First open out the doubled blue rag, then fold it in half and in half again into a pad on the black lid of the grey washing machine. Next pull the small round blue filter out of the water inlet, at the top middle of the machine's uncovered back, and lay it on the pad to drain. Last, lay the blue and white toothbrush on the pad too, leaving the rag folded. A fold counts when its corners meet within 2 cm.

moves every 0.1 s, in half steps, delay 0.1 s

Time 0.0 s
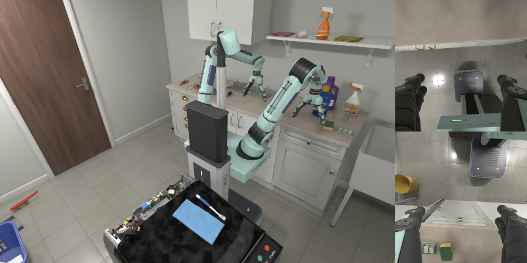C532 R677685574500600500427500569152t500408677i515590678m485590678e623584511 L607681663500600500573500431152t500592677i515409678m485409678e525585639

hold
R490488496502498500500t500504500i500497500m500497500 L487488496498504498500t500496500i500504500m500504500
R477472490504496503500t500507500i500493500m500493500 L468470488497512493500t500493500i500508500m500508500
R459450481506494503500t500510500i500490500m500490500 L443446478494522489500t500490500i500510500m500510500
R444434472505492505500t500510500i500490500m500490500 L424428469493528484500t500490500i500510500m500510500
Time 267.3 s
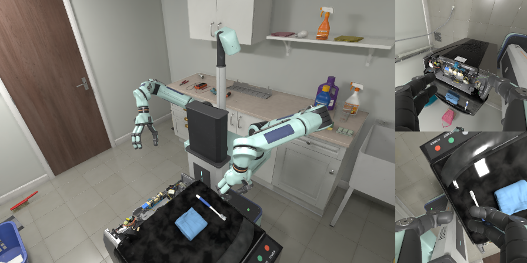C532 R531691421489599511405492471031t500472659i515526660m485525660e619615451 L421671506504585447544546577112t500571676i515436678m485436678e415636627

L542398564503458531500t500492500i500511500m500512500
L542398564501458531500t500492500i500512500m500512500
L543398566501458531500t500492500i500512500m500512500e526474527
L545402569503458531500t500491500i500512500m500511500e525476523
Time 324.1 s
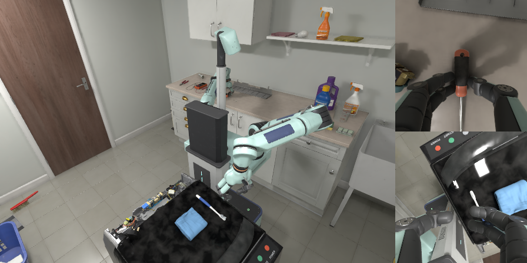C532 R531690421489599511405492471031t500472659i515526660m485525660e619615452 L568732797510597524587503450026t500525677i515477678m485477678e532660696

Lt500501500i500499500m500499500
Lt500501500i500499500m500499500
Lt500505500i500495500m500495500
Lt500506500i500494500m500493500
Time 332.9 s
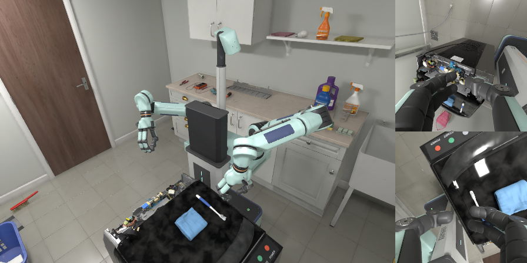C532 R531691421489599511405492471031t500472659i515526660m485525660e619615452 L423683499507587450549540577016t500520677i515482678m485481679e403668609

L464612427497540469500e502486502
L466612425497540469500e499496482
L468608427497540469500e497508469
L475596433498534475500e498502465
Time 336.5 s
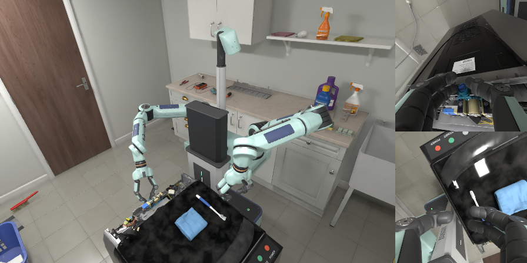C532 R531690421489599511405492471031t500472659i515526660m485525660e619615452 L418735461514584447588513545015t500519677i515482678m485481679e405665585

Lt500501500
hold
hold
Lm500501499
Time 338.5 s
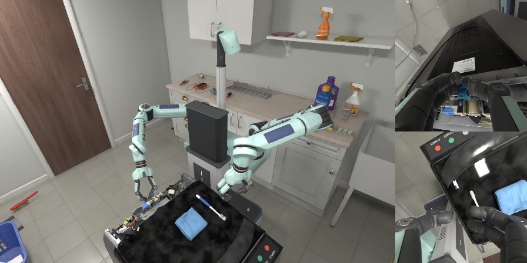C532 R531690421489599511405492471031t500472659i515526660m485525660e619615452 L418735461514584447588513545003t500513676i515491677m485483678e405665585

Lm500501500
Lt500501500m500501500
Li500499500m500499500
hold
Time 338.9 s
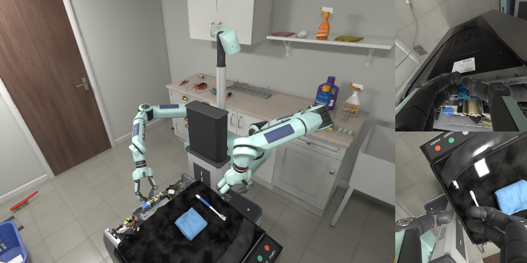C532 R531690421489599511405492471031t500472659i515526660m485525660e619615452 L418735461514584447588513545004t500514676i515491677m485483679e405665585

Lt500502500i500498500m500499500
Li500498500m500498500
Lt500507500i500494500m500494500
Lt500507500i500491500m500493499
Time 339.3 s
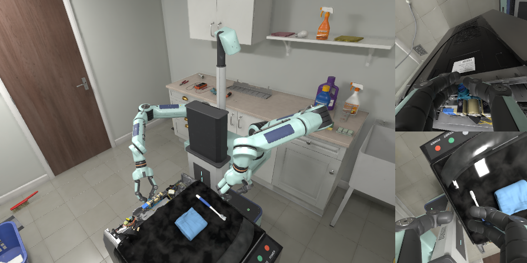C532 R531690421489599511405492471031t500472659i515526660m485525660e619615452 L418735461514584447588513545008t500515676i515489677m485481678e405665585

Li500492501m500496500
Li500494501m500500499
Lt500503501m500502500
Lm500503500
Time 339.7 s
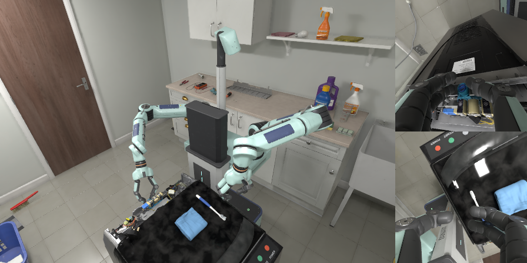C532 R531690421489599511405492471031t500472659i515526660m485525660e619615452 L418735461514584447588513545020t500521676i515481678m485476678e405665585

hold
Lm500502500
L500500502
L498500502t500503501
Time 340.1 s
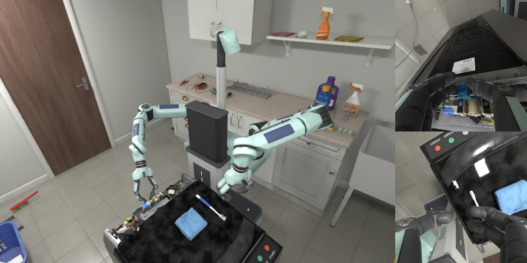C532 R531690421489599511405492471031t500472659i515526660m485525660e619615452 L418735461514584447588513545019t500521676i515480678m485479678e405665585

L495500503
L493500505t500500501
L493500507t500499500
L493500507
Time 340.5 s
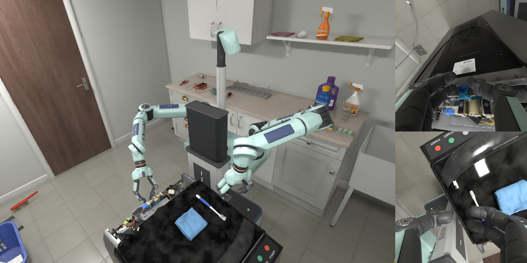C532 R531690421489599511405492471031t500472659i515526660m485525660e619615452 L417736461514584447588513545021t500523677i515480678m485479678e404665586

L493500505
hold
L500500502
hold
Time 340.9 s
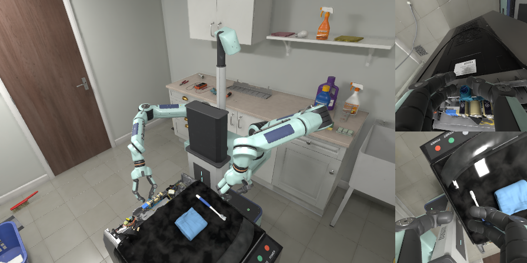C532 R531690421489599511405492471031t500472659i515526660m485525660e619615452 L416736462514583447588513545020t500523677i515480678m485479678e404666587

hold
hold
L491500507497498495500
L483500515492496490500
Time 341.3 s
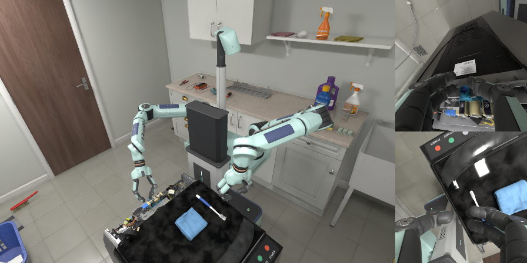C532 R531690421489599511405492471031t500472659i515526660m485525660e619615452 L416735462515583447588513545020t500523677i515480678m485479678e404666587

L478504521484492485500e492550545
L479504517479490480500e493556550
L482506513477490478500e497560540
L486506510477490478500e500558535
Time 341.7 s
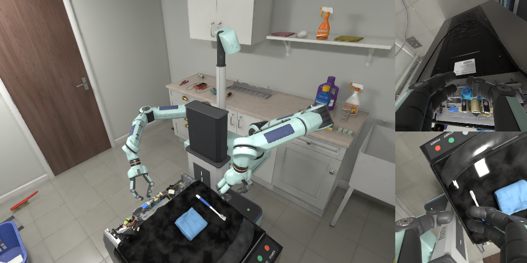C532 R531690421489599511405492471031t500472659i515526660m485525660e619615451 L412736466527574439587508549020t500523677i515480678m485479678e403674595

L488508508477490478500e502564523
L489506506477490478500e505564517
L489508506477490478500e507564507
L491510507479490478500e508552503
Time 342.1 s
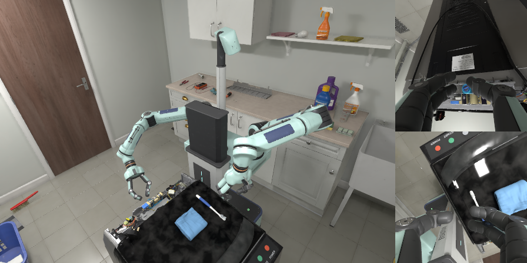C532 R531690421489599511405492471031t500472659i515526660m485525660e619615452 L410737467543558431584503554020t500523677i515480678m485479678e403687601

L493508505483492481500e505528497
L495504503488494488500e501508494
L496500499493496495500
hold
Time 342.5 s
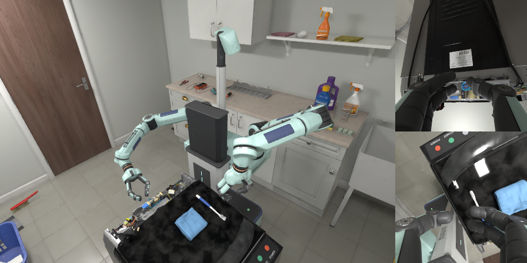C532 R531691421489599511405492471031t500472659i515526660m485525660e619615452 L409738468553545428581499559020t500523677i515480678m485479678e404694600

hold
hold
Lt500503501i500496501m500497501
Lt500519505i500480505m500480505
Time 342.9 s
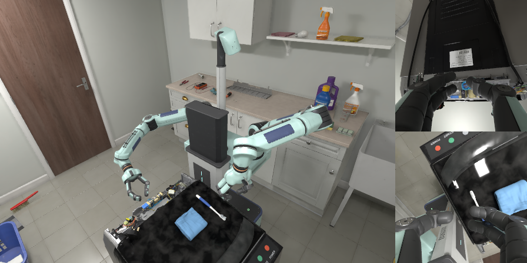C532 R531690421489599511405492471031t500472659i515526660m485525660e619615452 L409738468553544428581500559020t500523677i515480678m485479678e404694600

Lt500540507i500455506m500459506
Lt500555501i500448502m500441500
Lt500549495i500450495m500454496
Lt500531493i500469493m500470494
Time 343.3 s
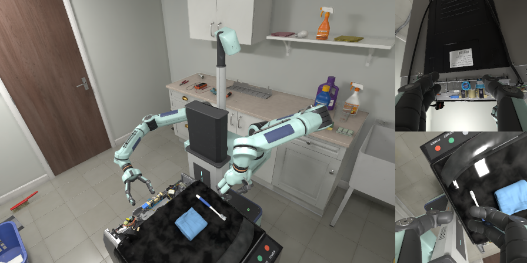C532 R531690421489599511405492471031t500472659i515526660m485525660e619615452 L409738468553544428581500559115t500569683i515433684m485431684e404694600

Lt500515495m500486496
Lt500506498
Lt500503499
L502500500498500498500t500497500i500503500m500503500
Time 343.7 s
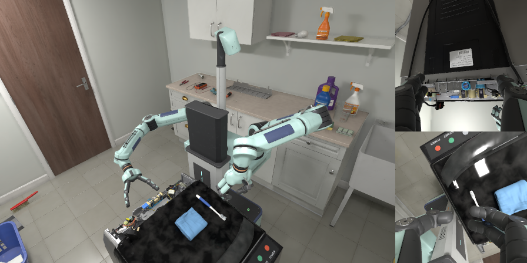C532 R531690421489599511405492471031t500472659i515526660m485525660e619615452 L409738468553544428581500559152t500592677i515410678m485411678e404694600

Lt500493500i500507500m500507500e500498500
L500500500498500498500t500490500i500510500m500510500
L500500498496498497500t500490500i500510500m500510500e499496494
L502502498495498495500t500491500i500510500m500510500e499498494
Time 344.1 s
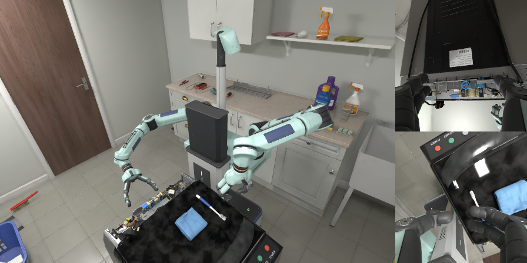C532 R531690421489599511405492471031t500472659i515526660m485525660e619615451 L409738468554542427581499559141t500583677i515419678m485420679e404694600

L502502498495498495500t500493500i500510500m500510500
L500500498495498495500t500494499i500511499m500510499e501502494
L500500498495498495500t500494499i500511499m500510499e499496492
L502500498495498495500t500493500i500511500m500510500
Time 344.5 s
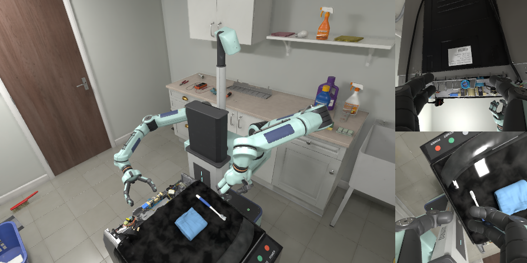C532 R531690421489599511405492471031t500472659i515526660m485525660e619615452 L409738467557537426580498560119t500573677i515432678m485432678e404694599

L502500498497498495500t500492500i500511500m500510500e499500492
L502502498497498495500t500492500i500511500m500511500e499494492
L503500496495498495500t500492500i500512500m500512500e500496490
L502500498495498495500t500491500i500512498m500512498
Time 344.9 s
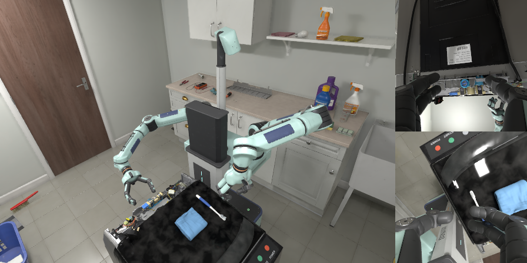C532 R531690421489599511405492471031t500472659i515526660m485525660e619615452 L410738467559533426579497562097t500564677i515445678m485445678e404694597

L500502498495498495500t500491500i500512492m500512493e500504488
L500500498495498495500t500491500i500511487m500511488
L503500496495498495500t500491500i500510485m500510485e498496486
L502500498495498495500t500491496i500510490m500510489
